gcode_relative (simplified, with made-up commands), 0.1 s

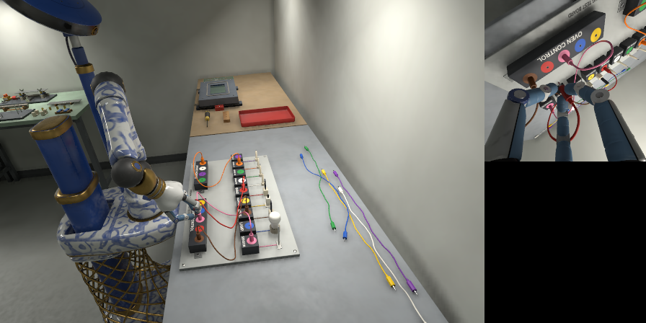R 288 -241 130, 52 30 -80, 65 47 60, 14, tips 0 -23 146, 13 0 145, -10 0 143. Base. Camera 412 -934 702, 4 85 -52, 99 -9 -7

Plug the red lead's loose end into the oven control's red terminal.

G91 G1 X-0.8 Y0.6 Z-9.1 A0.0 B0.0 C0.0 S12.2
